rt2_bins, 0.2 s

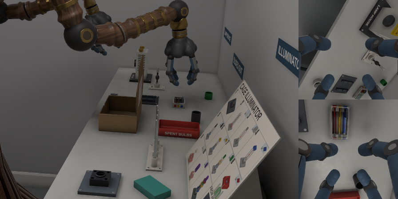R 711 -207 137, 18 1 -98, 28 -96 4, 57, tips 0 -39 179, 38 0 178, 0 38 178, -38 0 178. L 543 230 190, 40 -1 -92, 59 77 25, 89, tips 0 55 179, 55 0 179, 0 -55 179, -55 0 179. Base. Camera -119 -1523 565, 43 84 -32, 90 -44 5

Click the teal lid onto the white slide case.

0 114 94 150 123 103 135 138 128 119 128 137 128 128 128 137 128 119 128 128 128 128 128 128 128 128 138 128 128 128 128 128 128 128 128 128 128 128 128 128 128 128
